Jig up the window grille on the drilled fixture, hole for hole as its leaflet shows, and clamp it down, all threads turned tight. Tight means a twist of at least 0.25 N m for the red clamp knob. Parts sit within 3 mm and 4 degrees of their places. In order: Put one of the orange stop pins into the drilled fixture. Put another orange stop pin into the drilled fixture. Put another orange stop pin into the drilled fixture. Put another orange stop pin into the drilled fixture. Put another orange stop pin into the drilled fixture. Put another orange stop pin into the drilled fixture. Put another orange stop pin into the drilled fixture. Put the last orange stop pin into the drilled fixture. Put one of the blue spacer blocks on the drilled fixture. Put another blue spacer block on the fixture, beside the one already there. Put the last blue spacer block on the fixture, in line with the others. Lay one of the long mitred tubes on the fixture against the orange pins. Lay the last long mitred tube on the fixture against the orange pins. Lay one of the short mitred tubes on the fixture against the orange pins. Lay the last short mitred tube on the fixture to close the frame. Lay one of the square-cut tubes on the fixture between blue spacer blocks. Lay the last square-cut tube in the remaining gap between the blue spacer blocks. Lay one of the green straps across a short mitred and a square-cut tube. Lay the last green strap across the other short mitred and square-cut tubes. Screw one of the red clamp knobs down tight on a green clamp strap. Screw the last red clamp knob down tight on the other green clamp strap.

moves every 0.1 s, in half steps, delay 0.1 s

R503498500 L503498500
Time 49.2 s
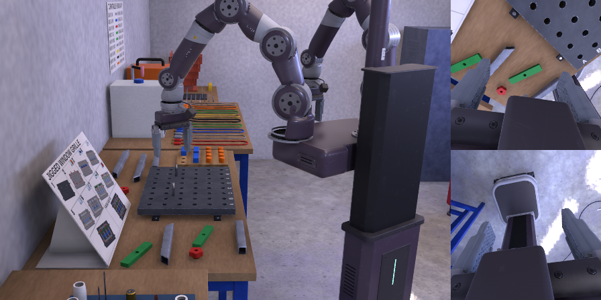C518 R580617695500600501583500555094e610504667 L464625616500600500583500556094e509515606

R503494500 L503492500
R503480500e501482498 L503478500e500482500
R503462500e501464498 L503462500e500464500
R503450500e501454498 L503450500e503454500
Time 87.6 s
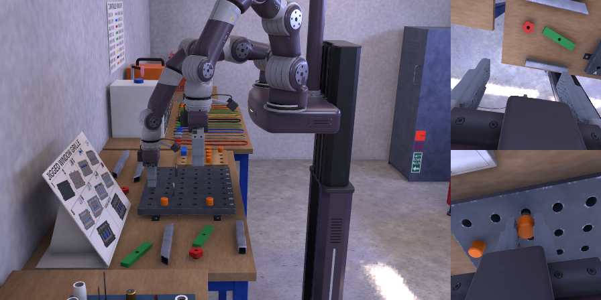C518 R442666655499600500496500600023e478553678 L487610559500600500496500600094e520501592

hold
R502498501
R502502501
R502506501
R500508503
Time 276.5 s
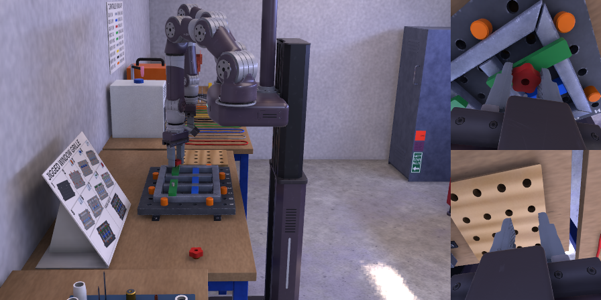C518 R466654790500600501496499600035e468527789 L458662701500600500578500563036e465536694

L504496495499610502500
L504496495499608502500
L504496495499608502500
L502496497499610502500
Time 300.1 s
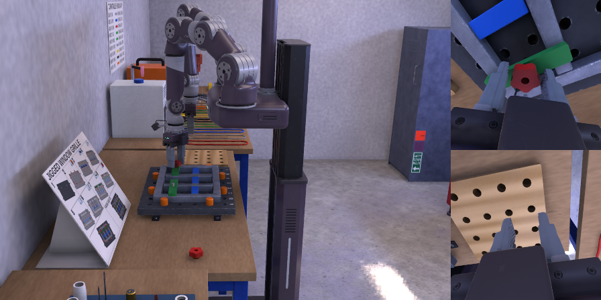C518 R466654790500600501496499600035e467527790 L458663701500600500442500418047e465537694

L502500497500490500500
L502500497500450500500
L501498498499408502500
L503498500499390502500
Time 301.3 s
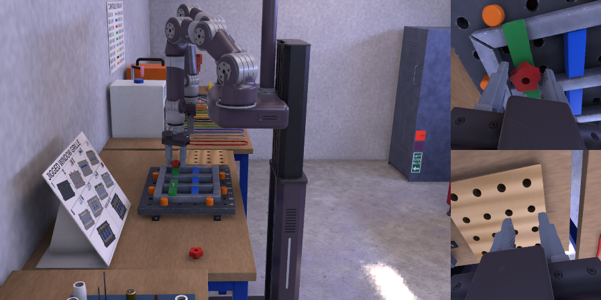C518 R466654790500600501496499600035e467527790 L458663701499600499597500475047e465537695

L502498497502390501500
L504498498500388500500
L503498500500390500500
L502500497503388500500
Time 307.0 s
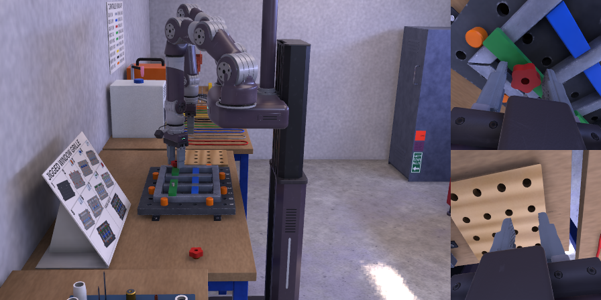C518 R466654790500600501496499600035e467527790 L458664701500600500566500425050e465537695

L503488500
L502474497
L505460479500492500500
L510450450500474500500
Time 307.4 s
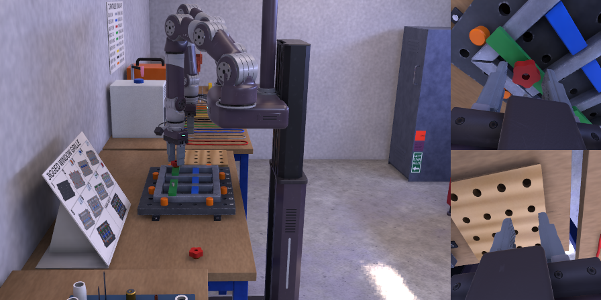C518 R466654790500600500496499600035e467527790 L458660701500600500566500425050e465534695

L515454422500456500506
L519476400500444500500
L522494389500440500500
L523500385498436499500
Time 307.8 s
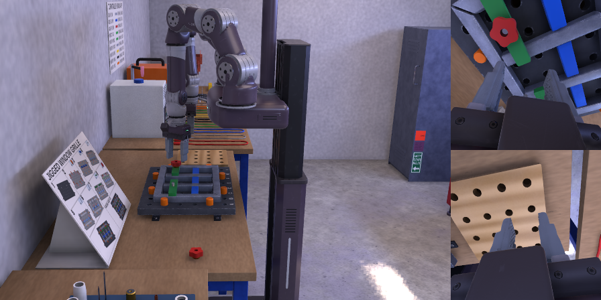C518 R466654790500600500496500600035e467527790 L461653684499600501587501450056e468526681

L523500385498434499500
L523500385497434500500
L523500385497436500500
L523500385498434499500
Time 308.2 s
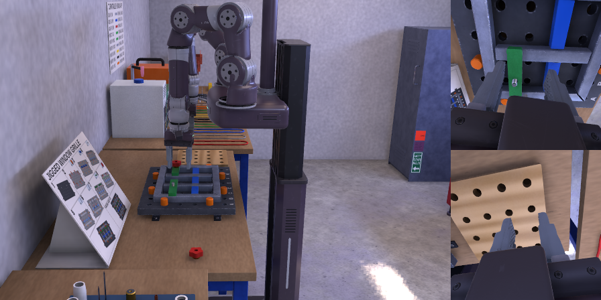C518 R466654790500600500496500600035e467527790 L466653661499600500600501495056e474526660

L522500387498434499500
L522500387497436500500
L520500385497434500500
L520500385497434500500
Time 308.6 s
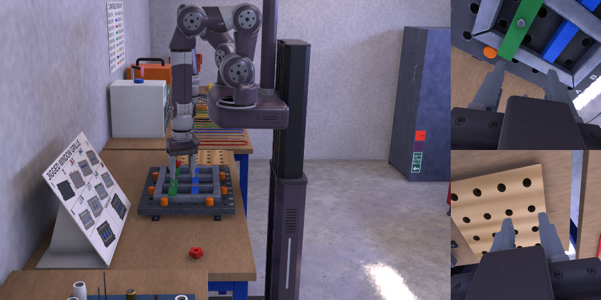C518 R466654790500600500496500600035e467527790 L470653637499600501591500542056e479526640

L520500385496436499500
L520500385497436498500
L519500387498436499500
L520500385498434499500
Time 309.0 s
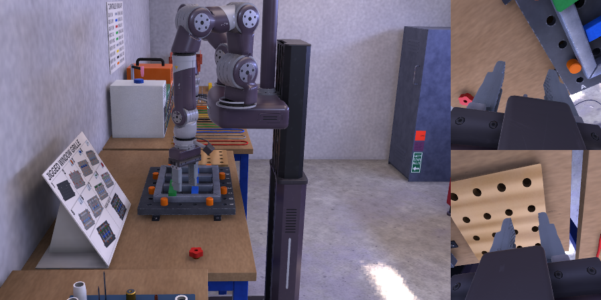C518 R466654790500600500496500600035e467527790 L474653613500600501561499579056e481526620

L520502385497434498500
L518504384497434498500
L517508386497436500500
L518514384497436500500
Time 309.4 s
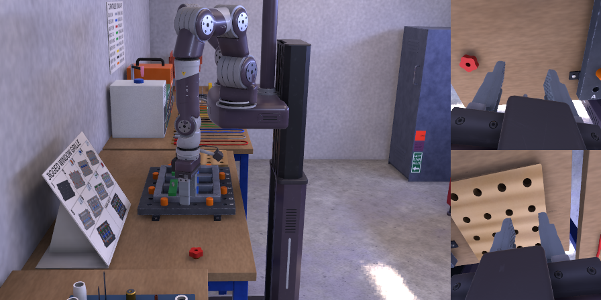C518 R466654790500600500496500600035e467527790 L479654586499600501512499599056e483527593

L517520396498442499500
L515526416498452499500
L510530433498462499500
L508532439497468500500
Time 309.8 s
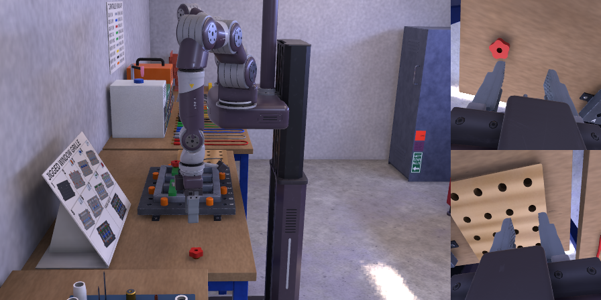C518 R466654789500600501496499600035e467527790 L482659570500600501479499598056e485531579

L508542449497472500500
L506554458497476500500
L504550471500486500500
L501534481500494500500
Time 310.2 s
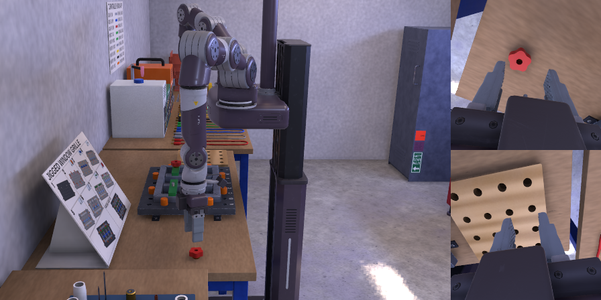C518 R466654789500600501496499600035e467527790 L484669561500600500461500592056e487541570

L500516490
hold
hold
hold
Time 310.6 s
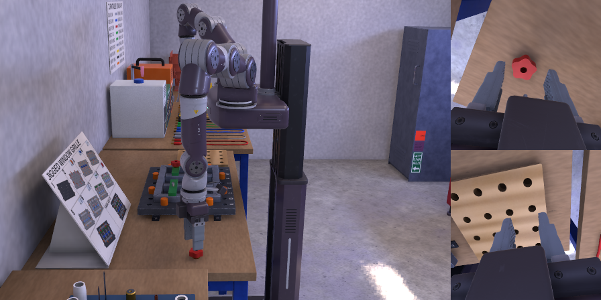C518 R466654789500600501496499600035e467527790 L484672560500600500460500591056e487546568

hold
hold
L499498502
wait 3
L508506499500504500500
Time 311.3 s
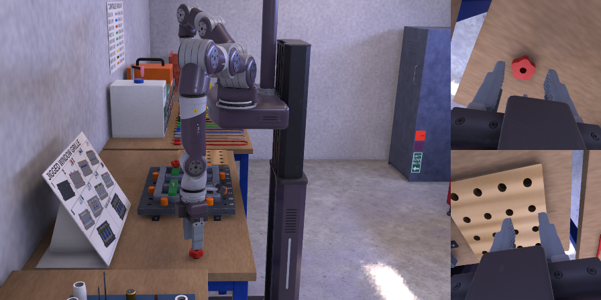C518 R466654789500600501496499600035e467527790 L484672560500600500460500592056e486545568

L514512501500510500500
L512520504
L506526502499504502500
L503526500
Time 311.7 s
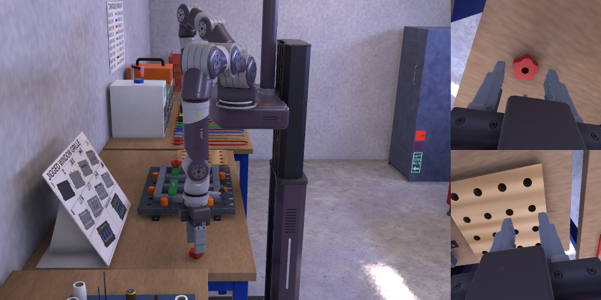C518 R466654789500600501496499600035e467527790 L486677560499600501464499593056e488550567

L500522500
L500518500498500499500
L500514500
L500508500
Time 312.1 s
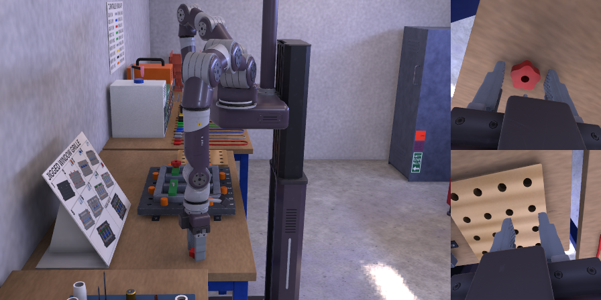C518 R466654789500600501496499600035e467527790 L486681560500600500464500593056e488554568

L502502501500500500460
L503498500500500500460
L501498498500500500460
L500498500500500500490
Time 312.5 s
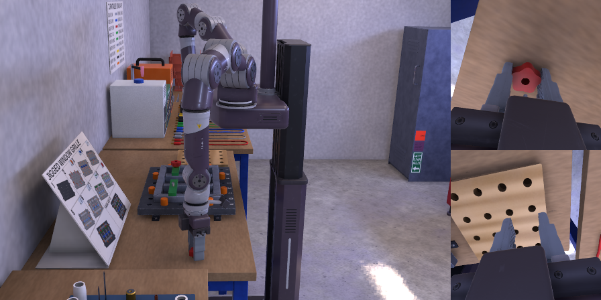C518 R466654789500600501496499600035e467527790 L486681560500600500464500593036e488555569

L500496500500500500490
L500482503500500500490
L500466507500496500500
L496442522500486500500
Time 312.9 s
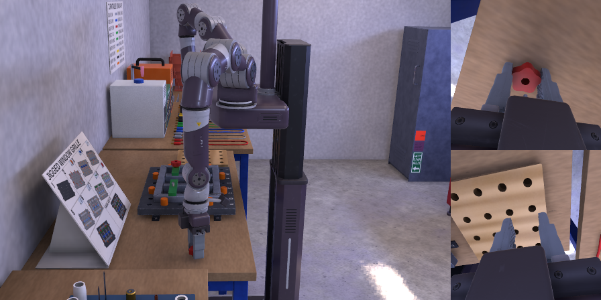C518 R466654789500600501496499600035e467527790 L486679560500600500464500593036e488554569

L491426543500472500500
L486428567502458501500
L482440589502444501500
L481458600503436500500
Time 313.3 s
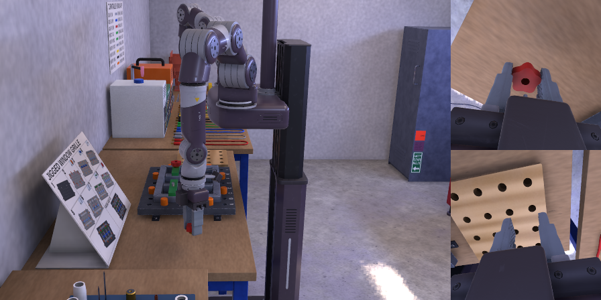C518 R466654789500600501496499600035e467527790 L483665570500600499443500582036e487540577

L477470605503432500500
L476480607502430501500
L476486607502430501500
L477492605502430501500
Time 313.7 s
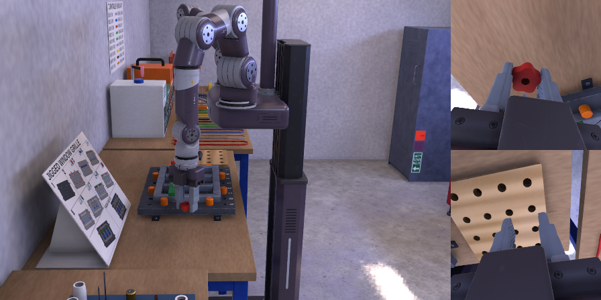C518 R466654789500600501496499600035e467527790 L477659591500600499410501544036e483533598

L478496608503430502500
L478500608503430502500
L480502605502428501500
L481504600500428500500
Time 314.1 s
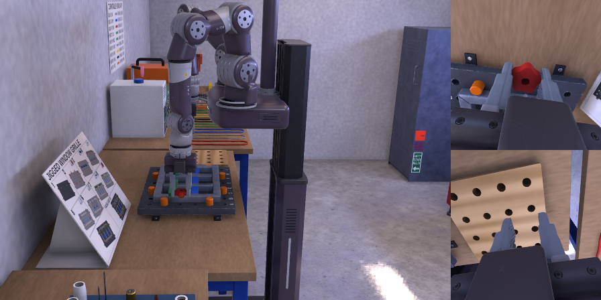C518 R467654790499600501496499600035e467527790 L470658614500600500400500494036e478531616

L478502601502428501500e452500582
L476500604503428502500e468500591
L475498601503432502500e484500590
L479498589503438502500e491500580
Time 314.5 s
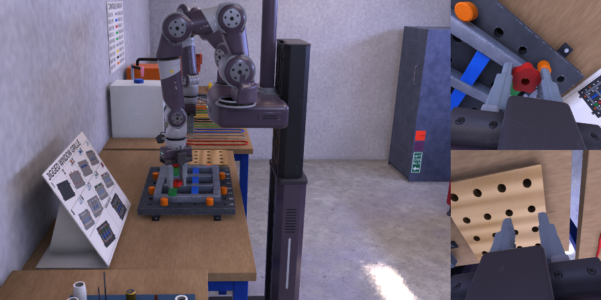C518 R466654790500600501496499600035e467527791 L464658639500600499420499440036e467531640

Re501500498 L484498573503448500500e486500567
L487500548503464500500e485500544
Re501500498 L491500528502476501500e487502528
L496500512
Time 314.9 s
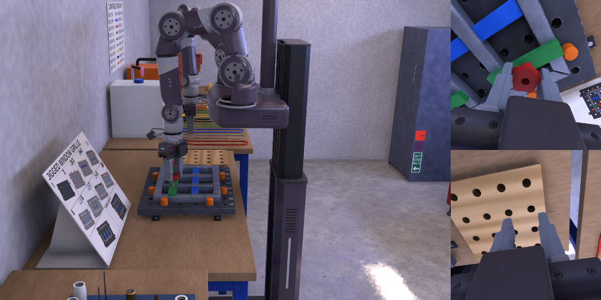C518 R466654790500600501496499600035e467527790 L461658650500600500440500420036e465531649

hold
hold
hold
hold
hold
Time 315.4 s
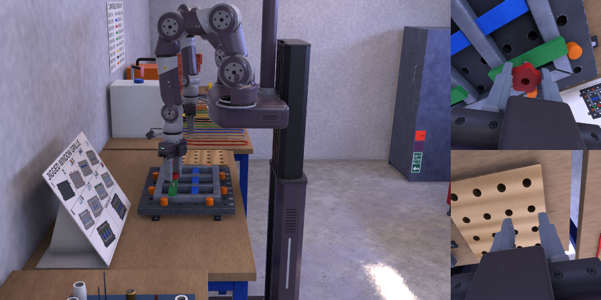C518 R466654790500600501496499600035e467527790 L461658651500600500442500419036e464531651

L501502498
L500506497
L501508498
L501508498
L501508498
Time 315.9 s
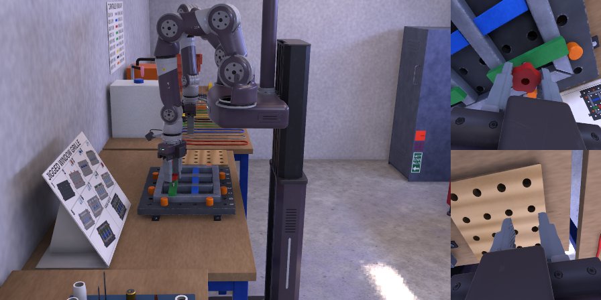C518 R466654790500600501496499600035e467527790 L460659651500600500442500419036e463532651

L501508498
L501508498
L501508498
L501506498
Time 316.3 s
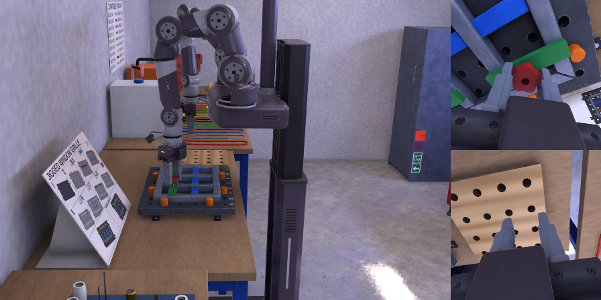C518 R466654790500600501496499600035e467527790 L460661651500600500442500419036e462534651

L501506498
L501498498
hold
hold
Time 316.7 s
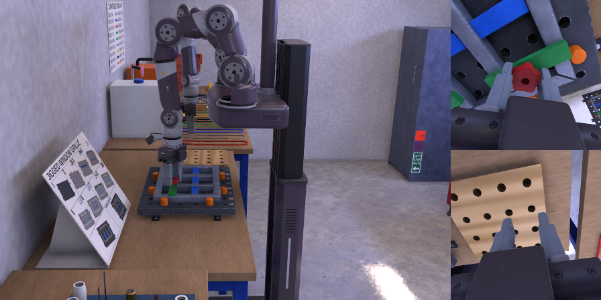C518 R466654790500600501496499600035e467527790 L460662651500600500442500419036e462535651

hold
hold
hold
L500498500500544500500
L500498500500588500500
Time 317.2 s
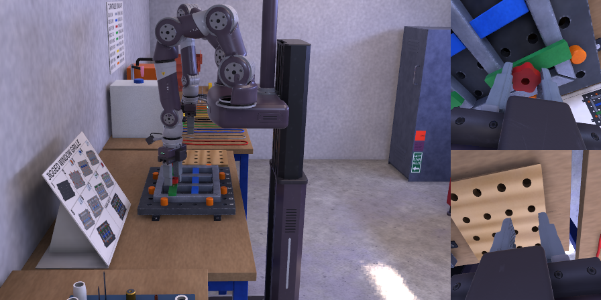C518 R466654790500600501496499600035e467527790 L460662651500600500439500421036e462535651

L500498500502608501500
L500498500502610501500
L500498500500610500500
L500498500500608500500
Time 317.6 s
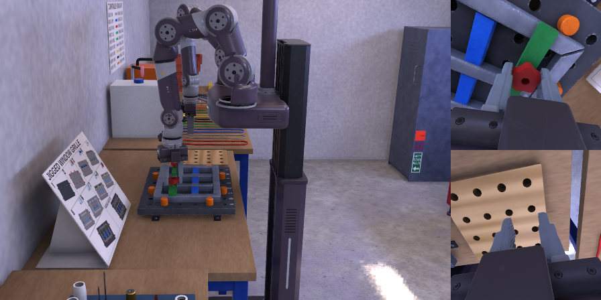C518 R466654790500600501496499600035e467527790 L461662651500600500403500477036e462535651

L498498499500608500500
L498498499500608500500
L498498499500608500500e501500498
L498498499500608500500
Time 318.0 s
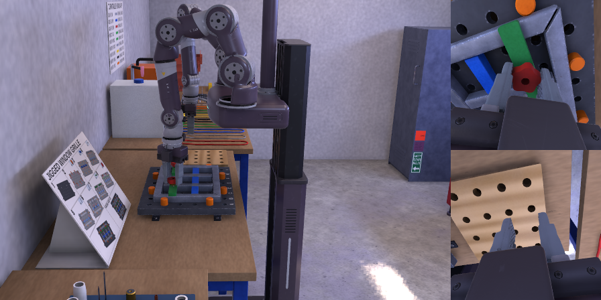C518 R466654790500600501496499600035e467527790 L461662651500600500421500562036e462535651

L498498499500610500500
Re499500502 L498498499500610500500e506498499
L498498499500610500500
L498498499500608500500
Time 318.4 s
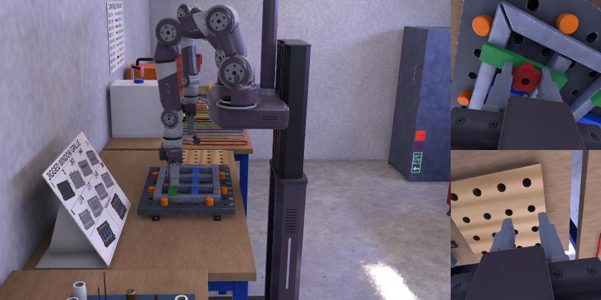C518 R466654790500600501496499600035e467527790 L461662651500600500480500598036e463535651

L498498499500608500500
L500498500500608500500
L500498500500608500500
L500498500500608500500
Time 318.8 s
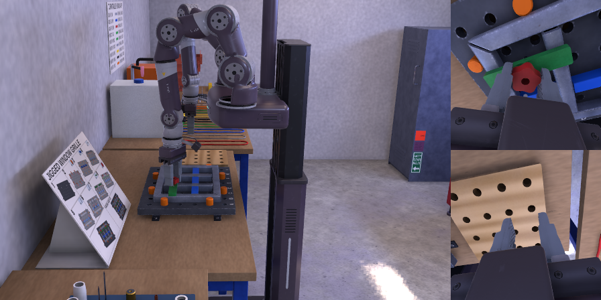C518 R466654790500600501496499600035e467527790 L461662651500600500557500582036e463535651

L500496500500608500500
Re499500502 L500496500500608500500e508498499
L500496500500608500500
L500496500500610500500
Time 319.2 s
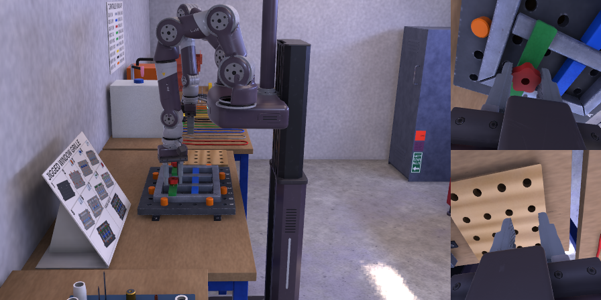C518 R466654790500600501496499600035e467527790 L461663651500600500599500516036e463536651

Re501500498 L500496500500608500500e490498503
L500496500500608500500
L500496500500610500500
L500496500500608500500
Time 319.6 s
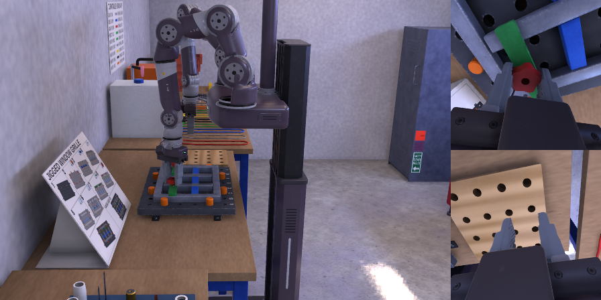C518 R466654790500600501496499600035e467527790 L460663651500600500573500432036e462536651

L500496500500610500500
L500496500500602500500
L500496500500564500500
hold
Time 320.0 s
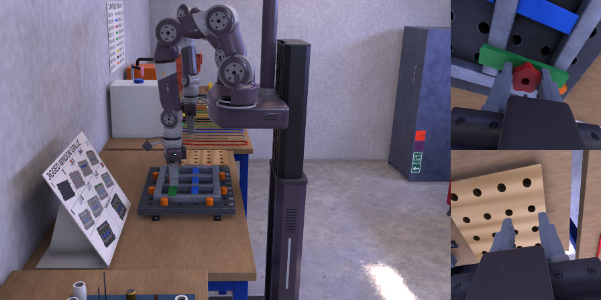C518 R466654790500600501496499600035e467527790 L460663651500600500513500401036e462536651

hold
hold
L501498498500500500500
hold
hold
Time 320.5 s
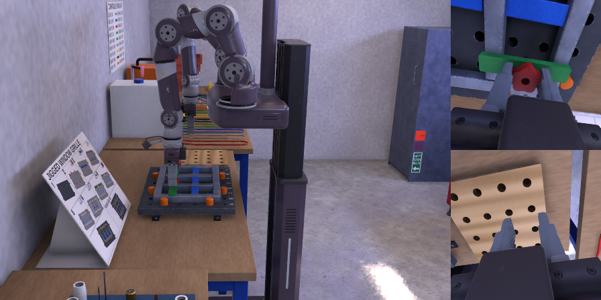C518 R466654790500600501496499600035e467527790 L460663651500600500503500400036e462536651

hold
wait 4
L501500498500500500511
hold
hold
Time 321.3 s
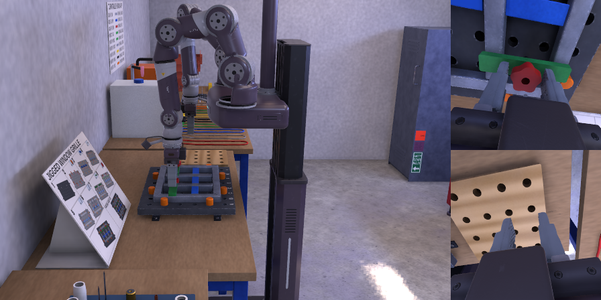C518 R466654790500600501496499600035e467527790 L460663651500600500503500400047e462536651

hold
L504498498500490500500
L501496498500450500500
L501496498500412500500
L501498498502394501500
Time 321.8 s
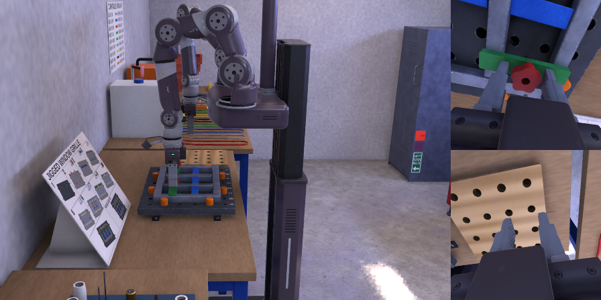C518 R466654790500600501496499600035e467527790 L460662651500600500518500402047e462535651

L503498500500390500500
L501498498500392500500
L501498498500392500500
L501500498500392500500
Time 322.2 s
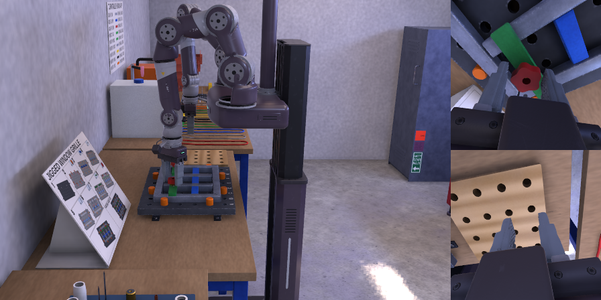C518 R466654790500600501496499600035e467527790 L460662651500600500583500444047e462535651

L501500498500390500500
L501498498500392500500
L501498498500392500500
L502500497500392500500
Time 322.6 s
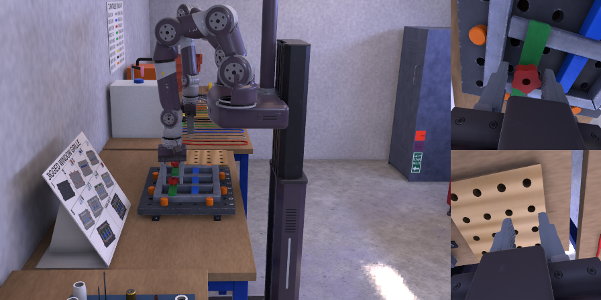C518 R466654790500600501496499600035e467527790 L460662651500600500598500522047e462535651

L502500497500392500500
L501498498502392501500
L501498498502392501500
L504500498500392500500
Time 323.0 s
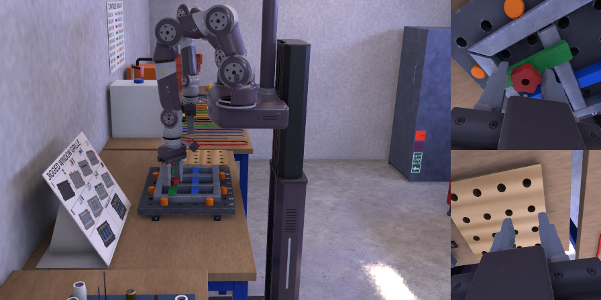C518 R466654790500600501496499600035e467527790 L460662651500600500552500585047e462535651

L503500500500392500500
L501498498500392500500
L501498498502390501500e500498497
L502498497502392501500
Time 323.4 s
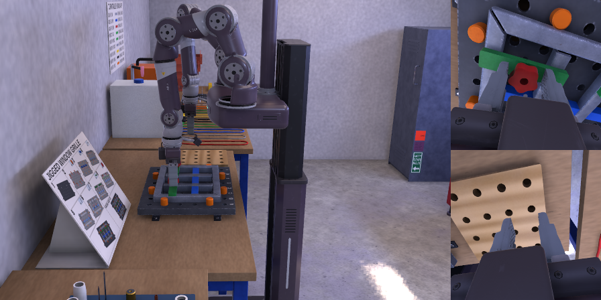C518 R466654790500600501496499600035e467527790 L460662651500600500474500597047e462535652

L502500497500392500500
L501500498500392500500
L501498498502392501500e498500499
L501498498502392501500
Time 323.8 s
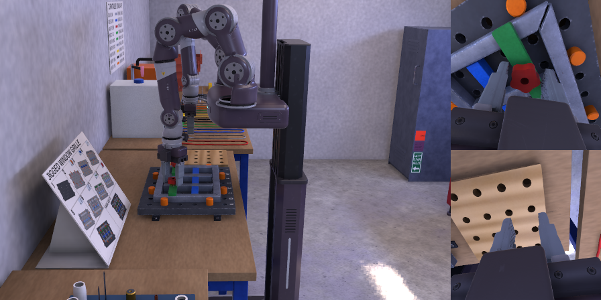C518 R466654790500600501496499600035e467527790 L460662651500600499412500548047e462535652

L501500498500392500500
L501500498500392500500
L501498498502392501500
L502498497502392501500
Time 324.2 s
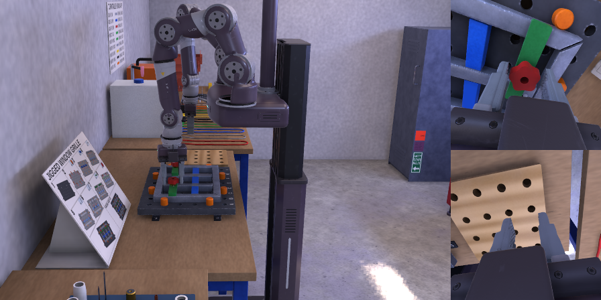C518 R466654790500600501496499600035e467527791 L460662651500600500405500470047e462535651

L504500498500402500460
L503500500500440500460
L501500498500480500460
L501500498500498500490
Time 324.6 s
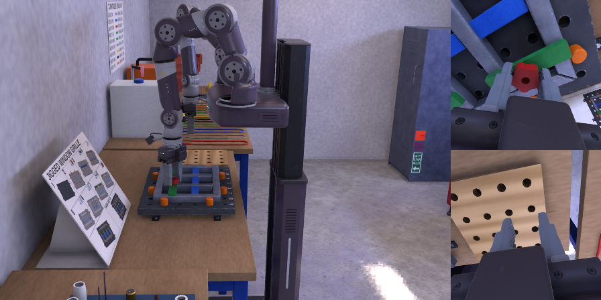C518 R466654790500600501496499600035e467527791 L460662651500600500443500418037e462535651

L501500498500510500490
L501500498500550500490
L501500498500590500500
L501500498500604500500
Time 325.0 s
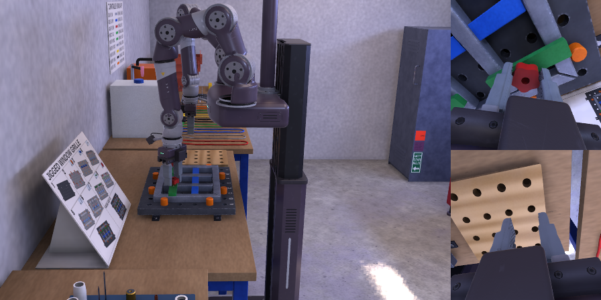C518 R466654790500600501496499600035e467527791 L460662651500600500432500427036e462535651

L501500498500608500500
L501500498500610500500
L500500497500608500500
L500500497500608500500
